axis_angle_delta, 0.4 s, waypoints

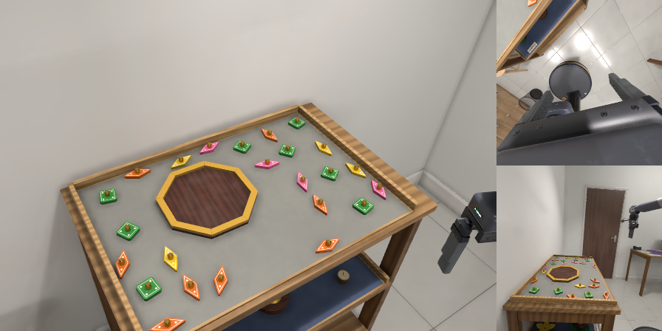R 387 -242 319, 0 0 -100, 0 -100 0, 110. Base. Camera 63 169 831, 73 -13 -67, -14 -99 4

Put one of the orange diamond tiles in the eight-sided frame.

position: 0.1 -0.1 0.0
base: 9.1 -8.5 8.9
